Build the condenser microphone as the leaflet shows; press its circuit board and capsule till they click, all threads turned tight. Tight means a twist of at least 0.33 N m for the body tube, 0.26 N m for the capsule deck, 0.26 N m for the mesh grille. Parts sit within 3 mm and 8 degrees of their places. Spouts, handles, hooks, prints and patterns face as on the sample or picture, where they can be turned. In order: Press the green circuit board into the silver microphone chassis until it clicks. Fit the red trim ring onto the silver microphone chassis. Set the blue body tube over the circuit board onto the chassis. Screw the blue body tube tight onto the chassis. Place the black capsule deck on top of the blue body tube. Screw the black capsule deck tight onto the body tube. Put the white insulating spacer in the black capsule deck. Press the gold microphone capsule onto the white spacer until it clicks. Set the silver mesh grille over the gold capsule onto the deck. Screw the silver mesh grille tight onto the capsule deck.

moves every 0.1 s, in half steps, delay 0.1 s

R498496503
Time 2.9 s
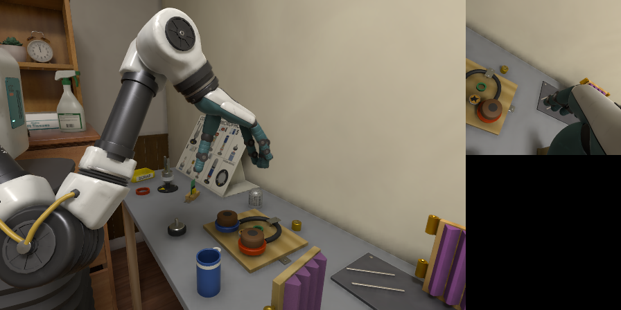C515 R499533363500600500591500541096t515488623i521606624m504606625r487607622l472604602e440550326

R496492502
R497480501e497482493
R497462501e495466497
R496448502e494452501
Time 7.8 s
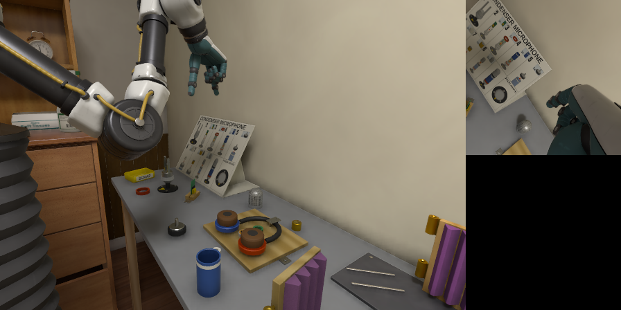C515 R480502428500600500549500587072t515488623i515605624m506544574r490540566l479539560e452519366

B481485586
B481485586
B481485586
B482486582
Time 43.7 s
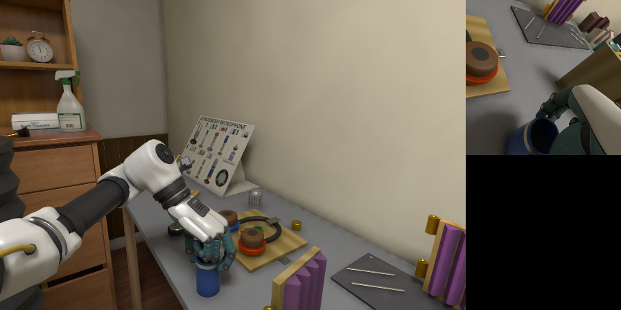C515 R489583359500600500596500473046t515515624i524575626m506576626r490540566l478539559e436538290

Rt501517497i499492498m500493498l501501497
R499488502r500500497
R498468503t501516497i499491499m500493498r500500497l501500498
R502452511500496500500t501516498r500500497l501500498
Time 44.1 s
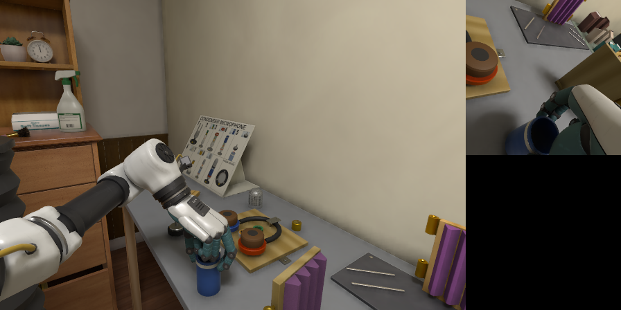C515 R489581359500600500596500473043t515517624i524575625m506575625r490540563l479540557e436538290

R509444526500488500500r500500497l500500498
R518444541500478500500r500500497l500500498
R524446557500470500500
R525450563500466500500r500501497l500501498
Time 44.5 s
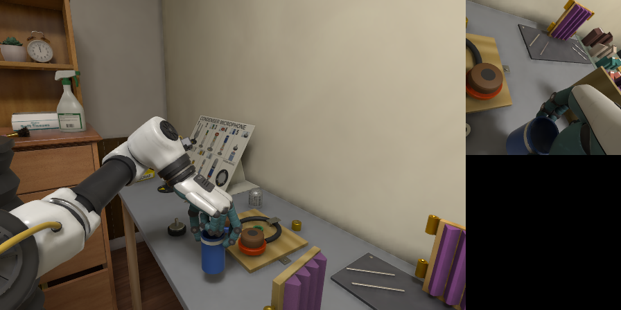C515 R491572364500600500598500480043t515517624i523575625m506575625r490540560l479540554e444535291

R525452563500462500500
R524458557500460500500
R522462553500462500500r500501499l500501499
R522464551500462500500
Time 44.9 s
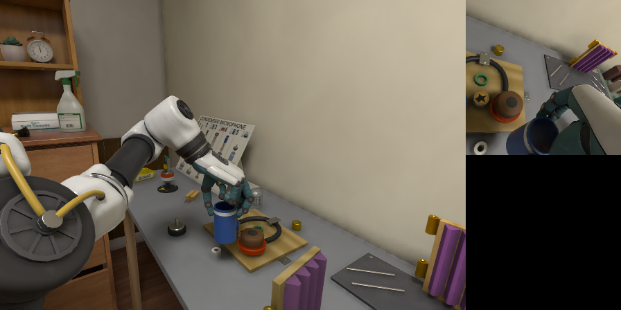C515 R497562377500600500600500510043t515517624i523575625m506575625r490541557l478541552e453532297

R520466552501460498500
R522466553501460498500r500501499l500501499
R520468552500462500500
R522466553500462500500
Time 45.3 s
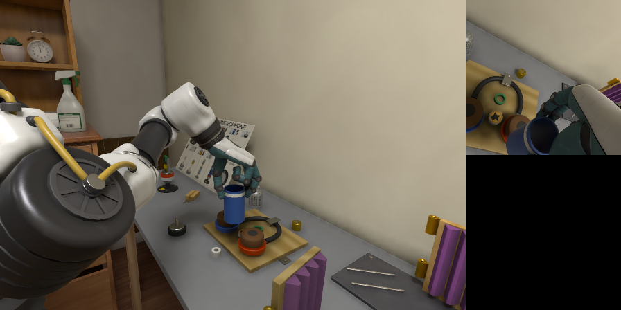C515 R502556387500600500593500536043t515517624i523575625m506575625r490542556l478542551e462526300

R522468553500462500500
R524466557501462498500
R525466560501462498500
R528466567502462501500
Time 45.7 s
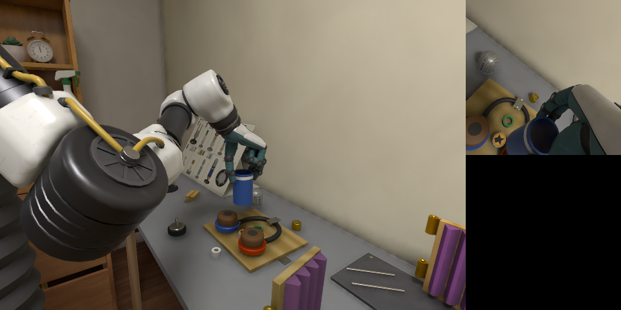C515 R507550398500600500580500560043t515517624i523575625m506575625r490542556l478542551e468522306

R529466568500466500500
R527472564500472500500
R520484549501482498500
R510494531501490498500
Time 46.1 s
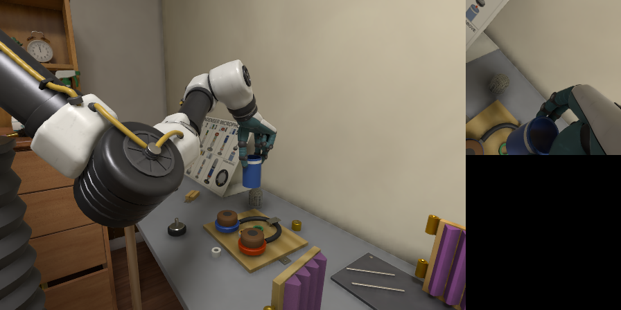C515 R513545411500600499565501576043t515517624i523575625m506575625r490542556l478542551e469524320

R503496514
hold
hold
hold
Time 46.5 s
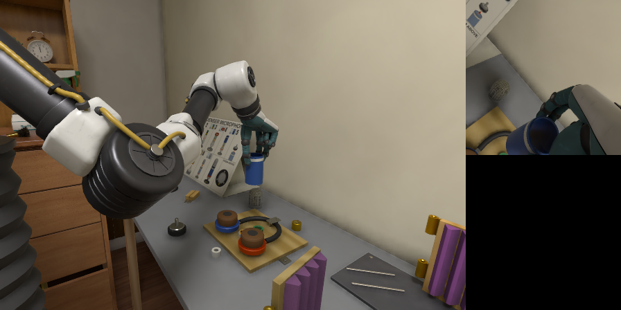C515 R515545414500600500562500578043t515517624i523575625m506575625r490542556l478542551e468525326

hold
hold
R497496498
R498496496
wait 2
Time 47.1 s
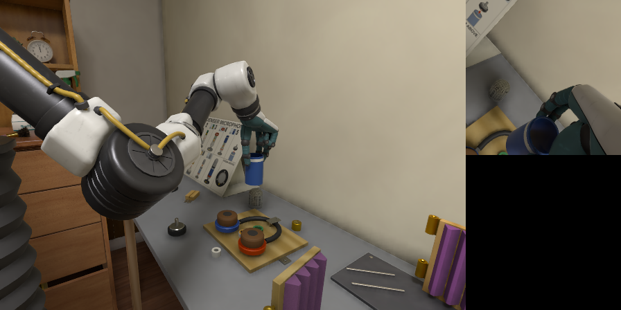C515 R515545414500600500563500578043t515517624i523575625m506575625r490542556l478542551e468525325

hold
B500500503
B500500512
B500500525
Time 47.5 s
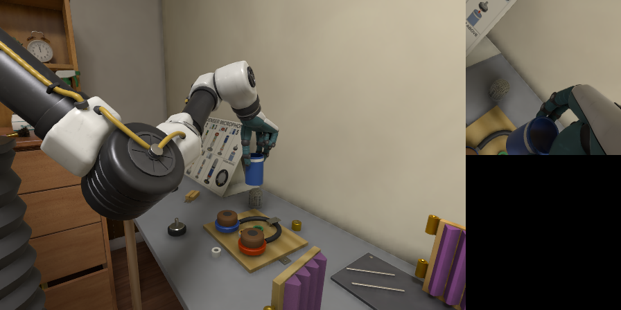C515 R515545413500600500563500578043t515517624i523575625m506575625r490542556l478542551e468524326

B500500538
B500500550
B500499560
B500499568
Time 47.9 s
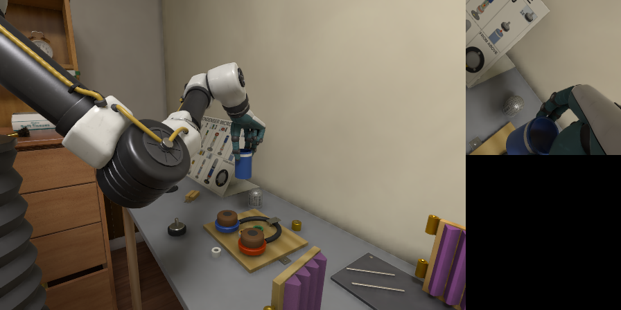C515 R506545428500600500554500584043t515517624i523575625m506575625r490542556l478542551e469524336

B500500573
B500500578
R496494499 B500500579
B500499578
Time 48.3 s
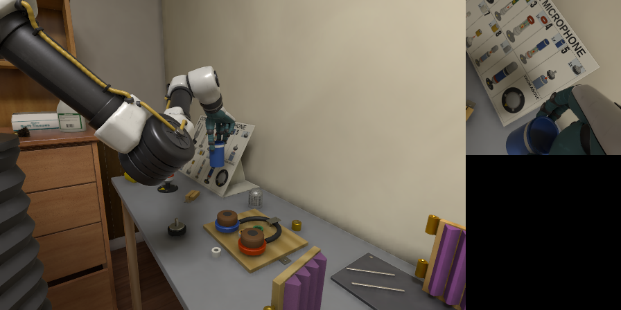C515 R483545455500600500535500594043t515517624i523575625m506575625r490542556l478542551e466525358

B500500574
B500500569
B500500562
B500499550
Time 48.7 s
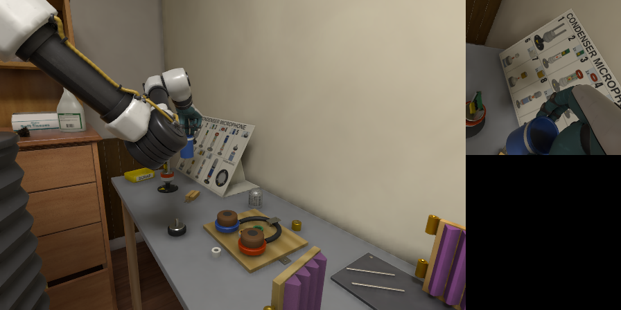C515 R454545478500600500514500599043t515517624i523575625m506575625r490542556l478542551e459524379

B500500539
B500500527
B500500514
hold
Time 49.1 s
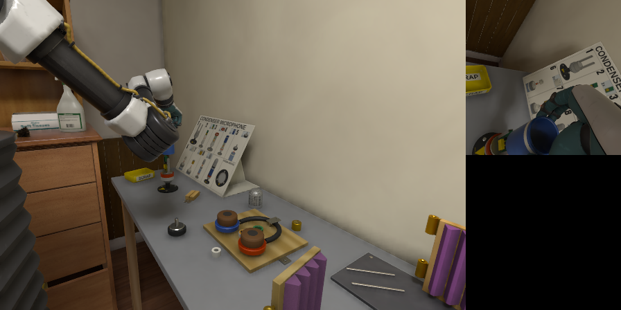C515 R436545488500600500502500600043t515517624i523575625m506575625r490542556l478542551e453524390

hold
hold
hold
hold
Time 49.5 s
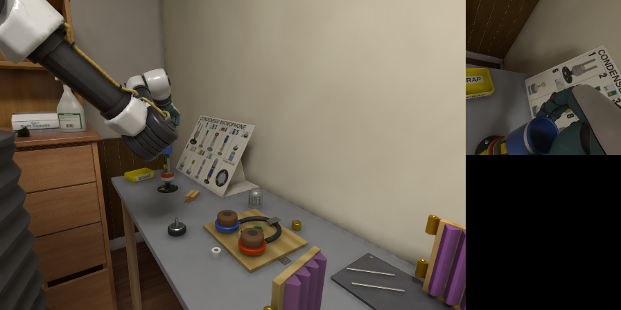C515 R435544488500600500501500600043t515517624i523575625m506575625r490542556l478542551e453524390

R497506501
R497518501499500502500
R496522499
R498522499
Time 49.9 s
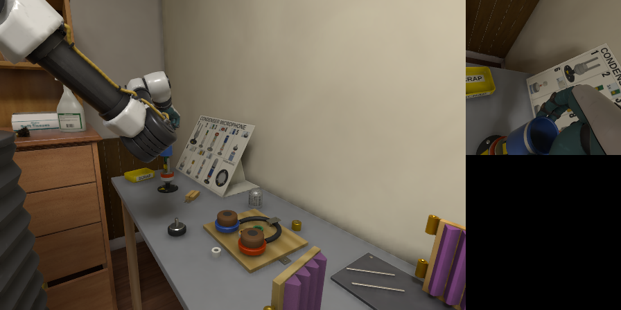C515 R435547488499600500501500600043t515517624i523575625m506575625r490542556l478542551e452525390

R498530499
R499540497
R497548498
R498548499
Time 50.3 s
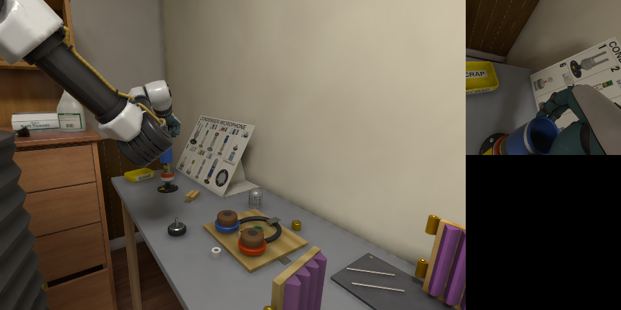C515 R435553489499600499501501600043t515517624i523575625m506575625r490542556l478542551e450528388

R498540499
R499528497
R498520496t501516497i500492499m499494499r499501500
R498514496
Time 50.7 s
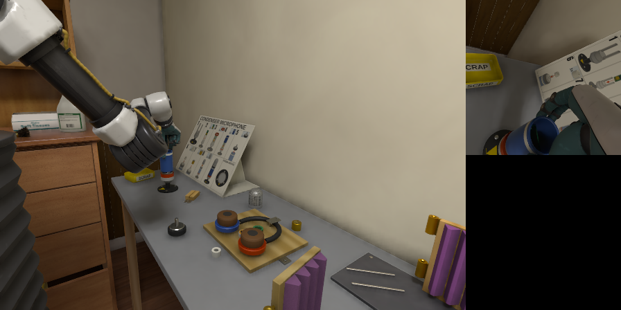C515 R435563489499600500501500600043t515517624i524575625m506575625r490542556l478542551e447530386

R498506499
hold
hold
R498498499500504500500
R498498499500510500500
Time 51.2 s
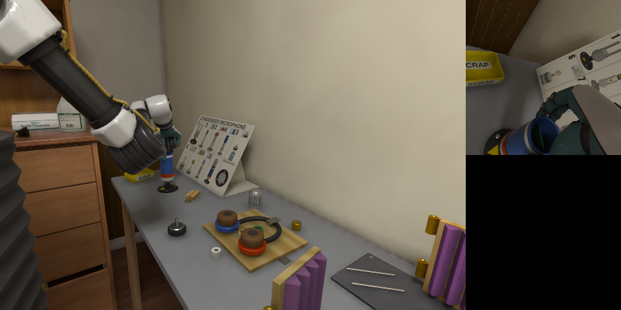C515 R435564488499600500501500600043t515518624i524575625m505575625r490543556l478542551e447531386

R498498499500524500500
R498498499500540500500
R498498499500564500500
R498498499501582498500
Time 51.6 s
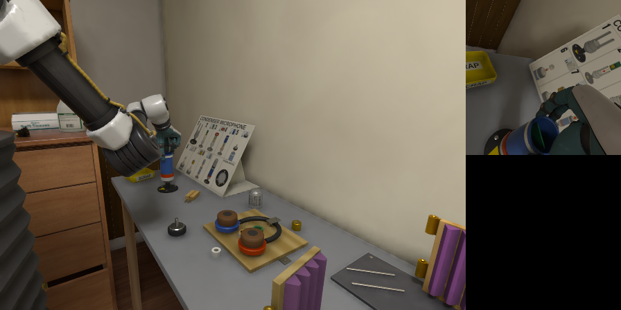C515 R435564488499600500517500598043t514518624i524575625m505575625r490543556l478542551e443533386

R498498499501596498500
R498498499498602499500
R498498499498604499500
R498498499498604499500
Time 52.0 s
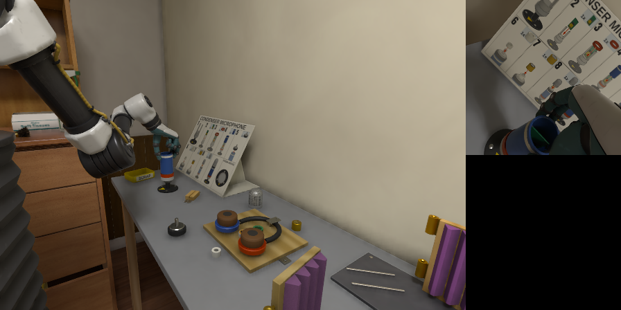C515 R435565489499600501572500569042t514518624i524575625m505575625r490543556l478542551e425536393

R498498499501606498500
R498498499500604500500
R498498499500598500500
R499498497498584499500
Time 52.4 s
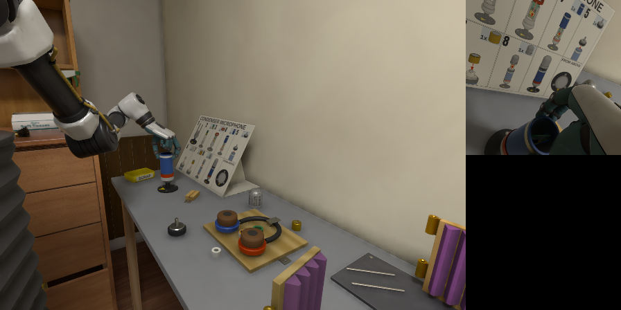C515 R435565489500600501600500503042t514518624i524575625m505575625r490543556l478542551e411528407

R499498497498566499500t504516497
R499498497500548500500
R499496497502526501500
hold
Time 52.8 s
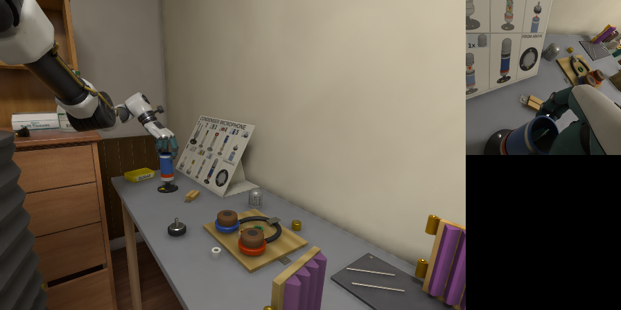C515 R435565489501600501590500456042t514518624i524575626m505576625r490543556l478542551e406515419

R499498497500502500500
hold
Rt503515497i498491498m501492498
hold
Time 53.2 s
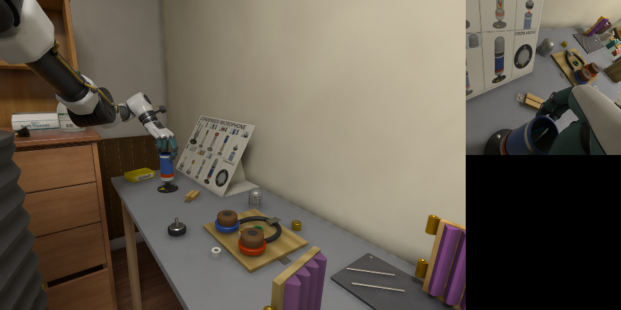C515 R435565489501600501588500452042t515518624i524575626m505576625r490543556l478542551e406513420

R499498497499498502500t501508499i499495499m500496499
R499498497499494502500t500501500i501500500m499500500
R499498497500484500500t500498500i501502500m499502500
R499498497500468500500t500496500i501504500m500505500
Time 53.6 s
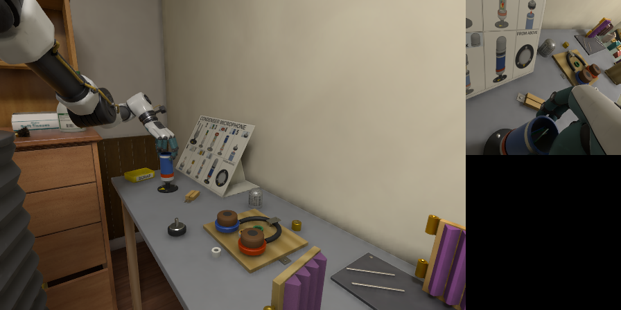C515 R435565489500600500589500454044t515517624i524576625m505576625r490543556l478542551e406513420

R498496496500446500500i500504500
R498496496500424500500i500504500
R498496496500408500500i499502500r500498503l500500503
R499496497500398500500m501500500r500498507l500499504
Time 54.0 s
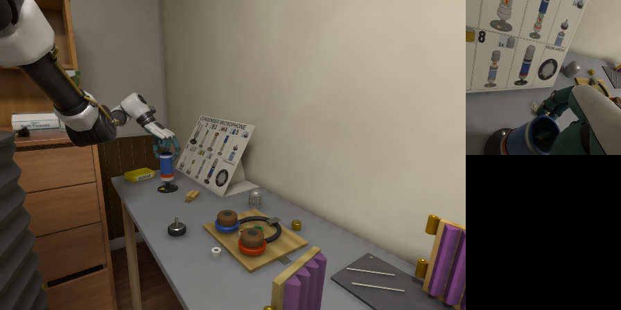C515 R435565489500600500600500495052t515514624i525581625m505581625r490543556l478542551e409524411

R499496497500392500500i499500500r500499505l501497506
R499496497501392498500r500500502l501498503
R499496497500392500500r500500502l500500502
R498496499500390500500l500500502
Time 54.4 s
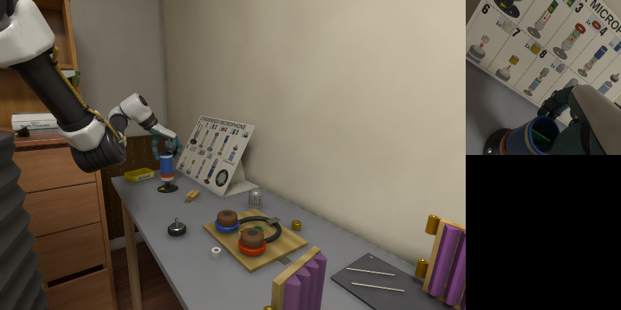C515 R435565489500600500583500556053t515513624i524581625m506581625r490541562l478540556e421535396

R498496499502392501500r500500502
R498496499502392501500r500500502
R499496497499394502500r500500502l501500501
R498496499499398502500
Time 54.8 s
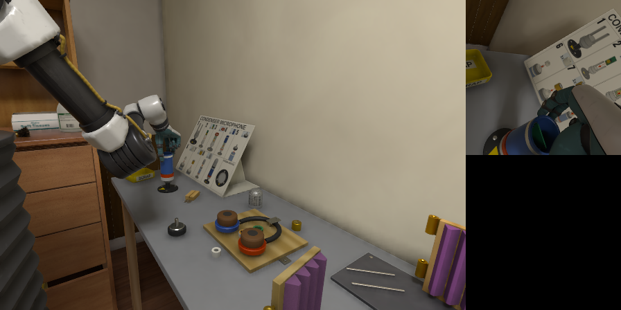C515 R435565489501600500520500598053t515513624i524581625m506581625r490541564l478540558e441534386

R498496499499402502500r500500501
R500496500499406502500l500499501
R500494500499408502500
R500494500499410502500
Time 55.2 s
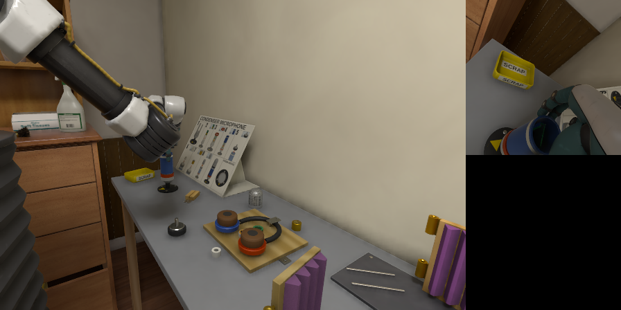C515 R435565488501600500446501584053t515513624i524581625m506581625r490541566l479539559e454524389

R500494500499414502500
R498496499501430503500
R497496498501448503500
R498496496500472500500
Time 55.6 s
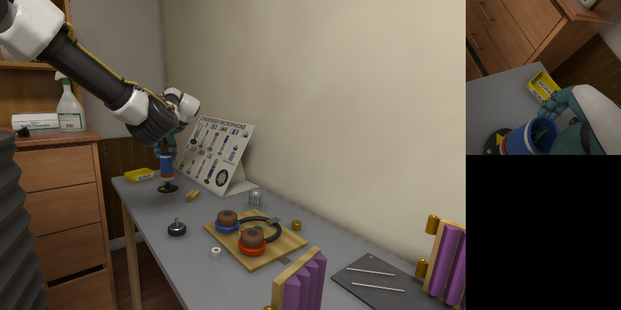C515 R435565489500600500412500547053t515513624i524581625m506581625r490541566l478539560e451518400

R499494497
hold
R499496497500500500500
hold
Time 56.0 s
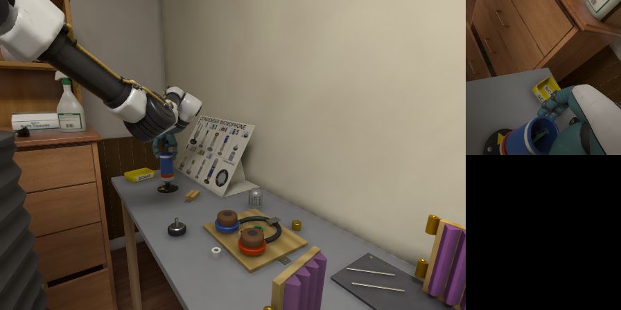C515 R435565489500600500407500536053t515513624i524581625m506581625r490541566l478539560e449517404

hold
R499496497500504500500t500505500i500495500m500495500
R499496497500510500500
R499496497501524498500t500505500i500495500m500495500
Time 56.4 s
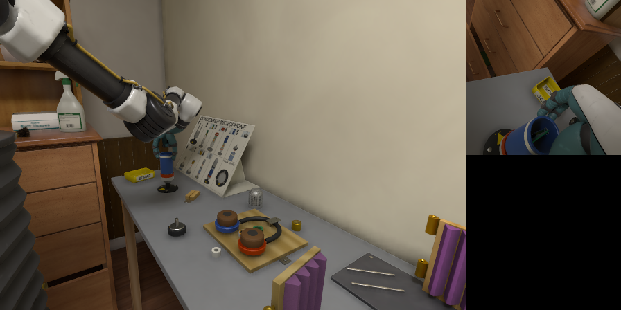C515 R435565489500600500407500537048t515515624i524579625m506578625r490541566l478539560e449517404

R499496497501542498500t500499500i500495500m500495500
R498496496500564500500i500500501m500495500
R498496496500582500500t501505500i500498500m500498499l501500499
R499498497500590500500t502513498i499496499m500496498r500500497l501501498
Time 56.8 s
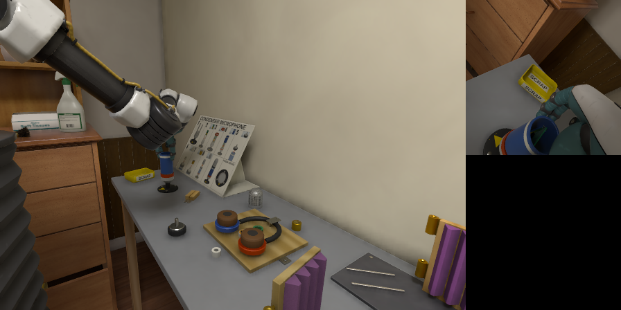C515 R435565489500600500425500566046t514515624i524576626m506575626r490541566l478539560e453520397

R499498497503590499500t502518497i499493498m500493497l501500497
R497496498503592499500r500500497l501500497
R497496498500598500500i499491499m499490498r500500497l501500497
R498496499500604500500
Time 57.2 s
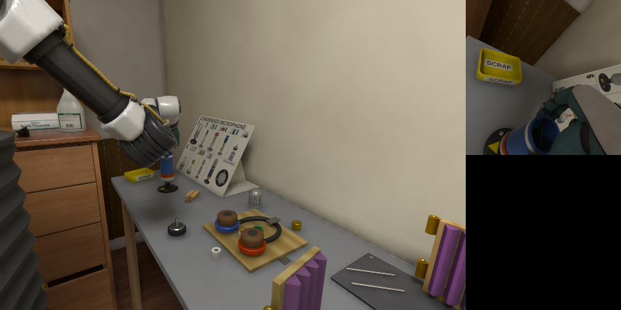C515 R435565488500600500480500598043t515518624i524576625m507576625r490540562l479539556e453527387

R498496499500606500500r500500497l500500498
R498496499501608498500r500501497l500500498
R498496499499608497500
R498496499498610499500r500501497l500501498
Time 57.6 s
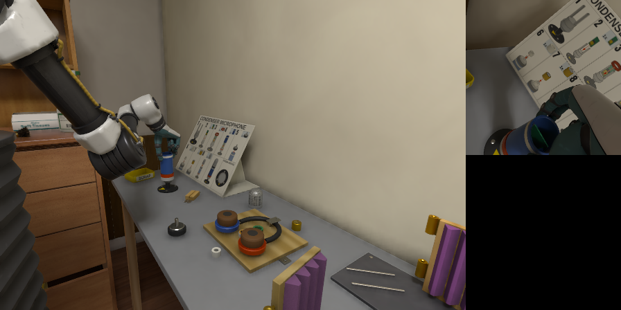C515 R435565489499600501552500586043t515518624i523575626m506575625r490541559l479539554e435536388

R498496499498610499500
R498496499498610499500
R498496499498610499500i500493499m500492498r500501499l500501499
R498496496498606499500
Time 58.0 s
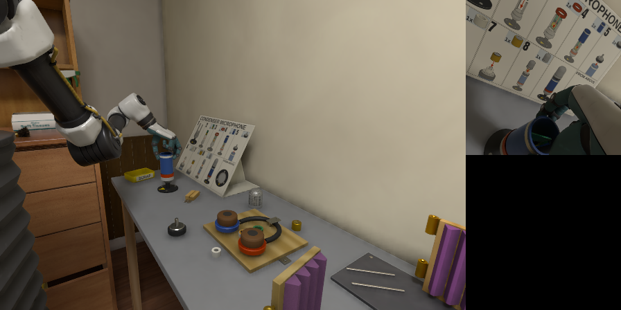C515 R435565489500600500594500535043t515517624i523574626m506575625r490541557l478540552e416533400

R498494496498598499500
R498494496500584500500
R498494496500562500500
R498494496500540500500
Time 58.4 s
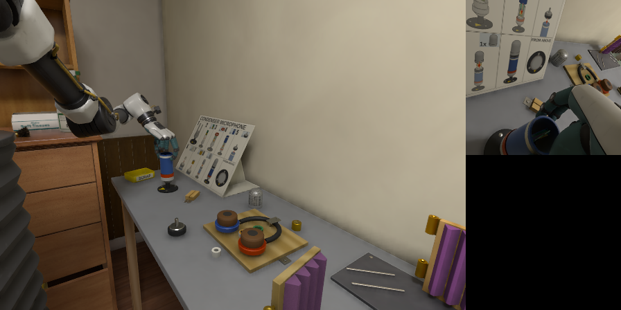C515 R435565489500600500595500469043t514517624i524575626m506575626r490542556l478541551e407519415

R498494496500518500500
R498494496500506500500
hold
hold
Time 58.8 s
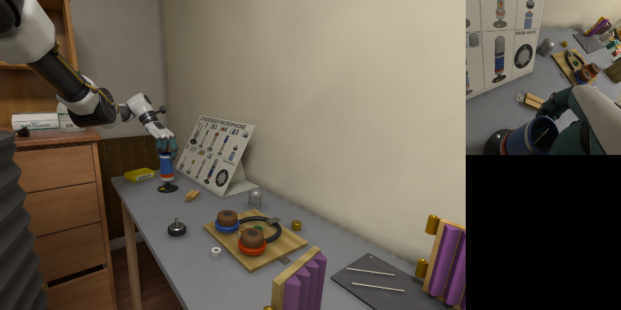C515 R435565489500600500588500452043t514517624i524575626m506575626r490542556l478541551e406513420

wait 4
R497494498
hold
hold
R498494496500496500500t501513498i499494499m500492498r500501499
R498494496500490500500t501505499i500498499m500497499r500501500
R498494496500476500500t500499500i500501500m500501500r500499500
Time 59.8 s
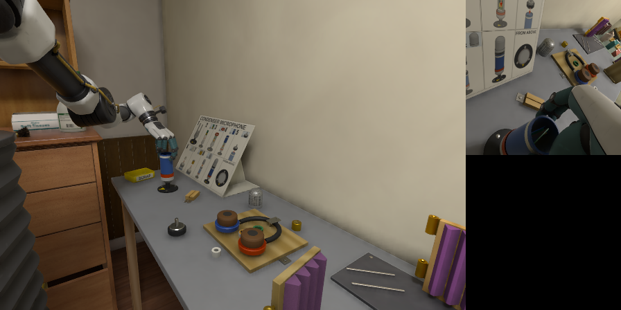C515 R435565489500600500588500453043t514518624i524575626m506575626r490542556l478541551e406513420

R498494496500458500500t499497500i500503500m500503500r500499500
R499496497500434500500t499495500i500504500m500505500
R499496497500414500500
R499498497500400500500t500498500i500503500r500500501
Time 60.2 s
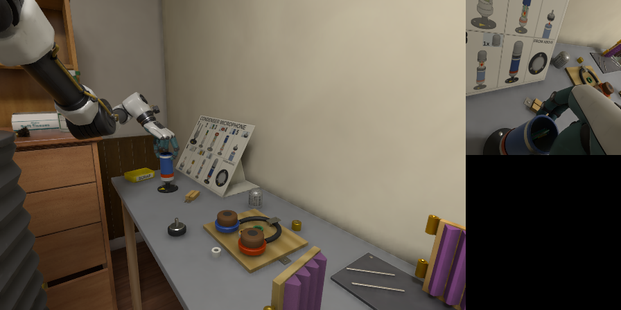C515 R435565489500600500598500479049t514515624i524579626m506579626r490542556l478541551e408522413

R499498497500394500500r500499504l501498502
R499498497500392500500i500501500l501498505
R499496497500392500500r500499507l500499504
R499496497500390500500i499499500m500499500l500500503
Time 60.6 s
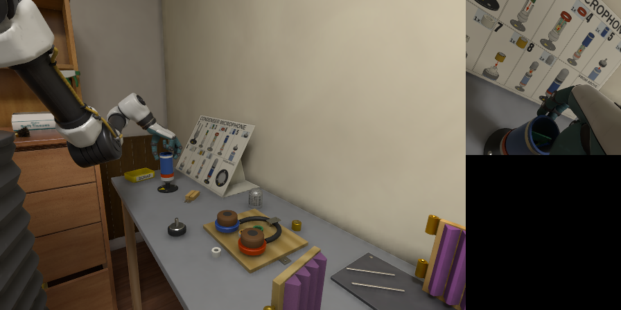C515 R435565489500600500591500540054t514513624i524581626m506581626r490541559l479540552e419535398

R499496497500390500500r500500504l500500502
R498496499502392501500
R498496499501392503500r500500502l500500502
R498496499499394502500
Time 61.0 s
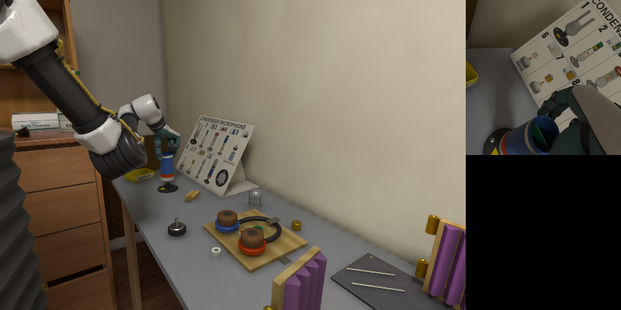C515 R435565488501600500529500596053t514513624i523581626m506581626r490541565l479539557e438535387

R498496499499400502500l500500502
R498496499499404502500
R500494500499408502500
R500494500499410502500
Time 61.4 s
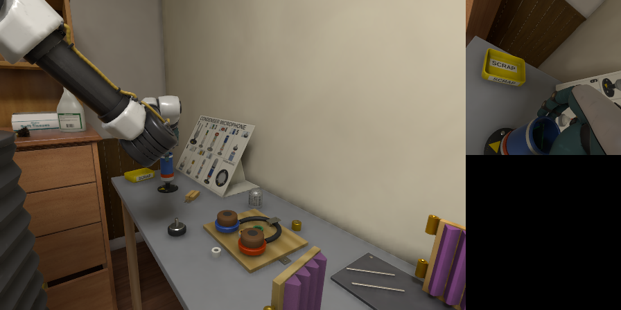C515 R435565488501600500459501591053t514513624i523581626m506580626r490540566l478539559e454525388

R500496500499412502500
R498496499499420502500
R498494499501438503500
R497494498501458503500
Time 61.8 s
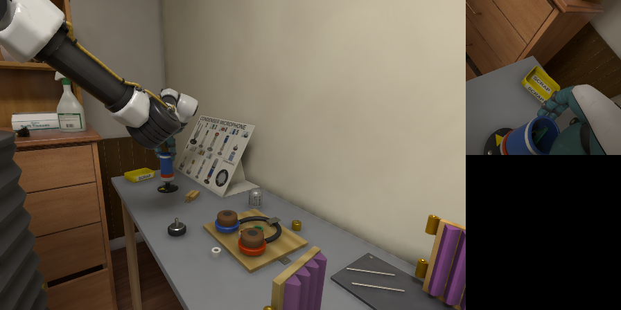C515 R435565488501600500414501551053t514513624i523580626m506580626r490540566l478539559e452519399

R499496497500480500500
hold
hold
hold
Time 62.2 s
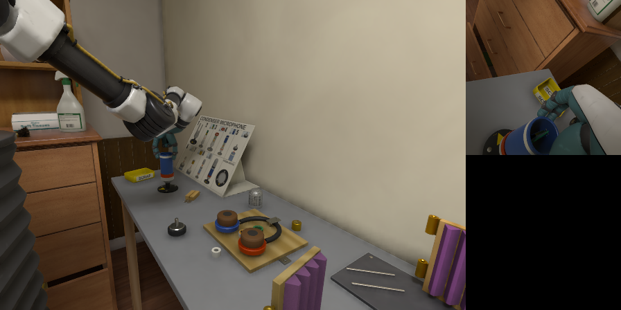C515 R435565489500600500406500534053t514513624i523580626m506580626r490540566l478539559e448516404

hold
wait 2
R499498497
hold
hold
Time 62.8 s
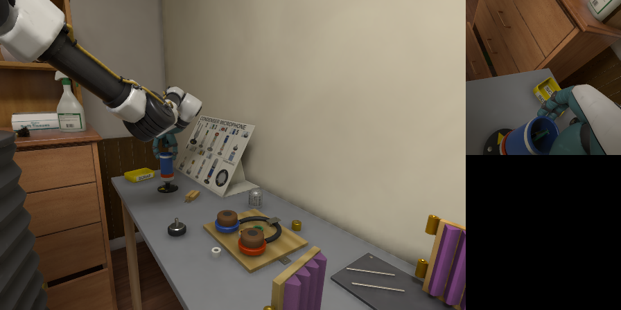C515 R435565489500600500406500535053t514513624i523580626m506580626r490540566l478539559e448517404

hold
R499496497500504500500t501505501i500495500m500494500
R499496497500510500500
R498496496500524500500t501505500i500495499m500494499
R498496496501542498500t500499500i500495500m500499500
